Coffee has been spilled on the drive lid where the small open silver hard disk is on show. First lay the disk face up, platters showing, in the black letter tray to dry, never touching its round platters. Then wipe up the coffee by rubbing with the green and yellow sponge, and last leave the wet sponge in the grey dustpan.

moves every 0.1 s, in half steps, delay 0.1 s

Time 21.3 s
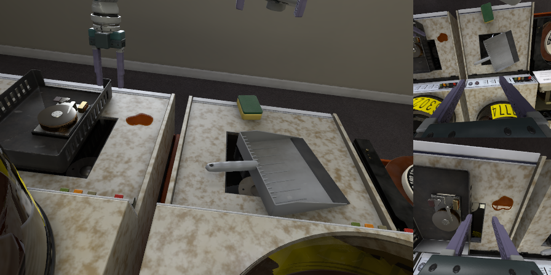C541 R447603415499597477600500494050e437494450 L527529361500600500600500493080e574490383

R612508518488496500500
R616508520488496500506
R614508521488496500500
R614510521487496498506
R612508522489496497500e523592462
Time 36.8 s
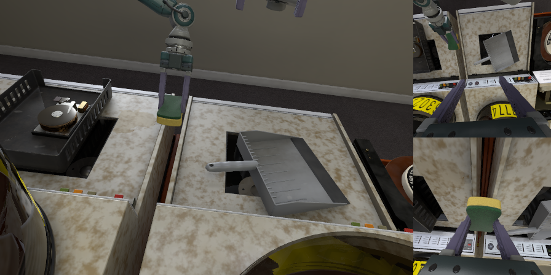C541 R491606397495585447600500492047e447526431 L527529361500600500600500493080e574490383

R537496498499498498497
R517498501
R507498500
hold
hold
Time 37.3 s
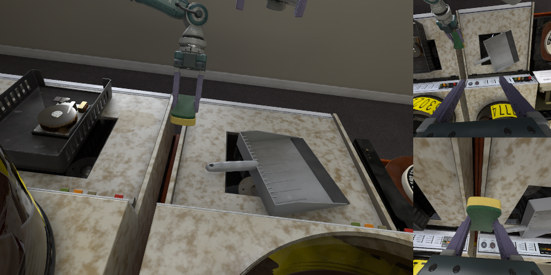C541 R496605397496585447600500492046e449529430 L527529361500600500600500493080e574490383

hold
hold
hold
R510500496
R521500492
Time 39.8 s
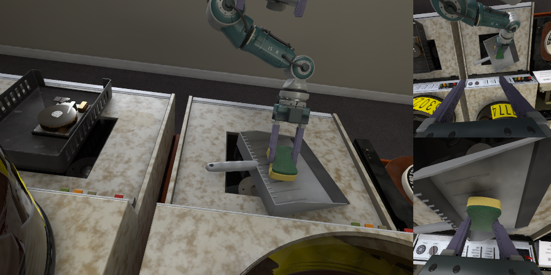C541 R560622368496585447600500493046e516545414 L527529361500600500600500493080e574490383

R498510501
hold
hold
hold
R500500500500500500528
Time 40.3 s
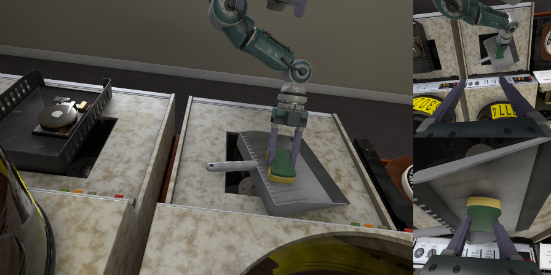C541 R560623369496585447600500493046e516545415 L527529361500600500600500493080e574490383

hold
hold
hold
hold
hold
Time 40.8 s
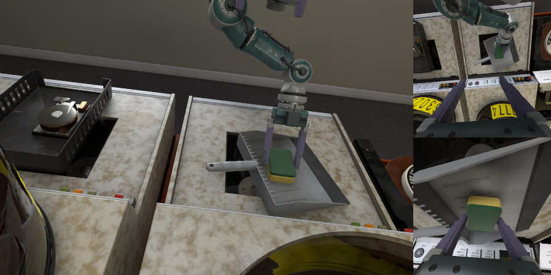C541 R560623369496585447600500493074e516545415 L527529361500600500600500493080e574490383

hold
hold
R500496500
R500490504
R501476509
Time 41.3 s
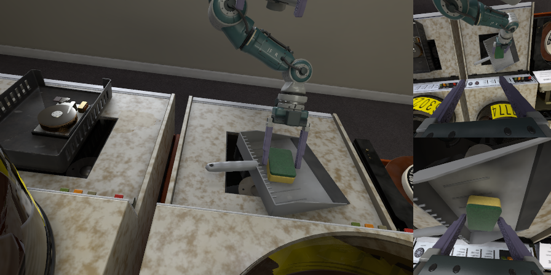C541 R561622369496585447600500493074e516545415 L527529361500600500600500493080e574490383

R500460514
R500444514
R499432510
R500428507
R500432504
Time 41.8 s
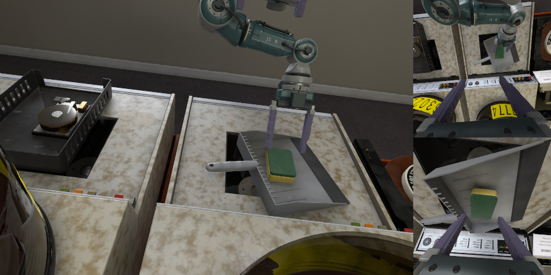C541 R561606372497585447600500494074e509545412 L527529361500600500600500493080e574490383

R500446504e491490482
R499462503
R498478501
hold
hold
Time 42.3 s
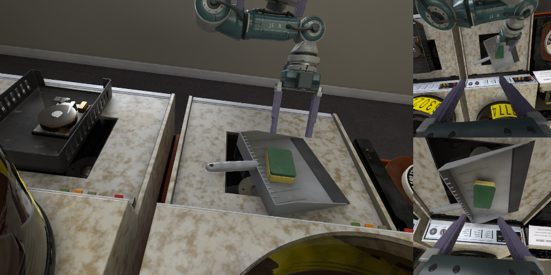C541 R561599373496585447600500493074e507544409 L527529361500600500600500493080e574491383

hold
hold
hold
hold
hold
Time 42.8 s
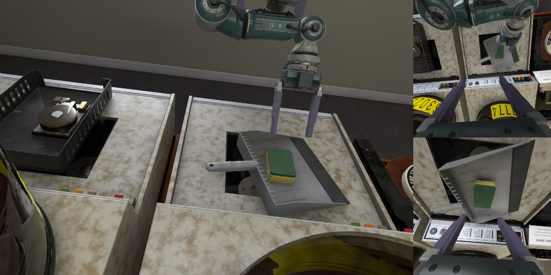C541 R561599373496585447600500493074e508544409 L527529361500600500600500493080e574491383

hold
hold
hold
hold
hold
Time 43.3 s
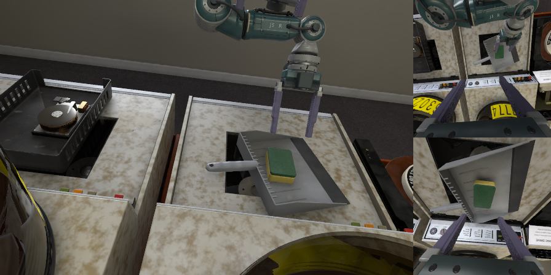C541 R561599373496585447600500493074e508544409 L527529361500600500600500493080e574491383

hold
hold
hold
hold
hold
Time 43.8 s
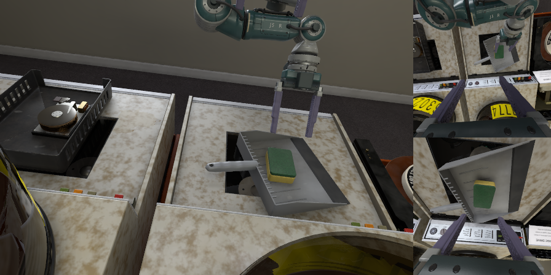C541 R561599373496585447600500493074e508544409 L527529361500600500600500493080e574491383

done
